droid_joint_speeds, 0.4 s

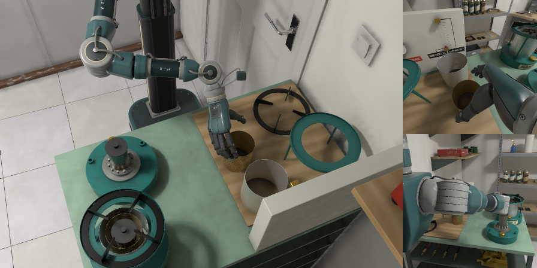R joints 67 28 -84 95 22 -69 128, 651 15 143, 35 48 -81, 79 -61 -2, 96, tips 15 -17 121, 21 111 121, 4 111 123, -13 112 119, -28 109 99. Torso joints 803. Base. Camera 1228 -383 1212, -50 23 -84, 38 92 3

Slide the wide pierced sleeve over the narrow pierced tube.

[-0.03, -0.02, -0.02, -0.06, -0.01, 0.08, -0.02, 0.00, 0.000, 0.000, 0.000, 0.000, 0.000, 0.000, 0.000, 0.000, 0.000, 0.000, 0.000, 0.000, 0.000, 0.000, 0.000, 0.003, 0.000, 0.000, 0.000]
